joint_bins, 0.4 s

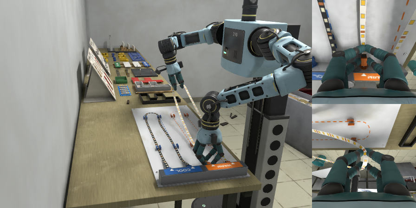R joints 69 49 -77 122 -86 100 -18, 321 -149 147, -31 0 -95, 0 -100 0, 0, tips 18 -3 130, 19 6 131, -19 2 130, -19 -7 130. L joints 54 84 -84 116 73 -65 36, 358 371 21, 0 -1 -100, -100 -2 0, 0, tips 19 6 127, 19 -3 126, -19 -13 130, -19 13 130. Torso joints 775. Base. Camera 714 1182 542, -19 -92 -33, -98 20 1

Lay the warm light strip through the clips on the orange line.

128 127 128 128 128 128 128 0 128 128 128 128 128 128 128 128 128 128 128 128 127 131 128 125 131 130 122 0 128 128 128 128 128 128 128 128 128 128 128 128 128 128 128 128
